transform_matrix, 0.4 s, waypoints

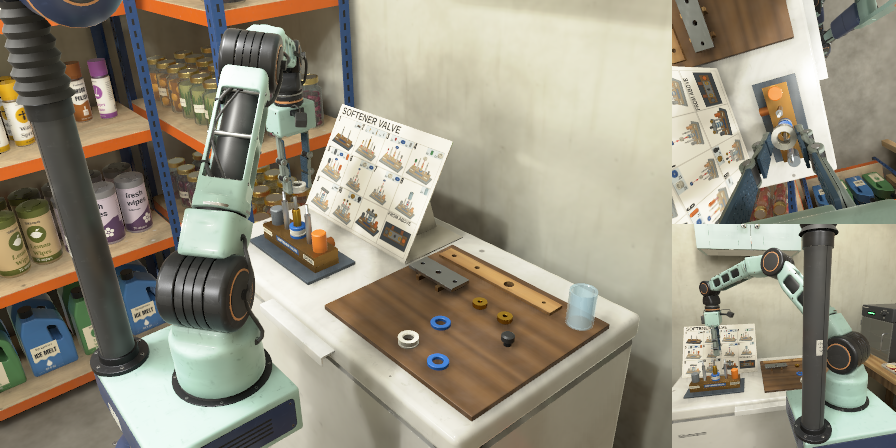R 444 426 205, -1 -1 -100, -100 0 1, 39. Base. Camera -235 -722 784, 50 73 -46, 81 -59 -7
matrix: -0.001 -1.000 -0.007 0.444 -1.000 0.002 -0.009 0.426 0.009 0.007 -1.000 0.205; gripper: 0.039
base: 0.000 0.000 0.000

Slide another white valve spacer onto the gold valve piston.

matrix: -0.003 -1.000 -0.004 0.447 -1.000 0.003 0.001 0.448 -0.001 0.004 -1.000 0.188; gripper: 0.000
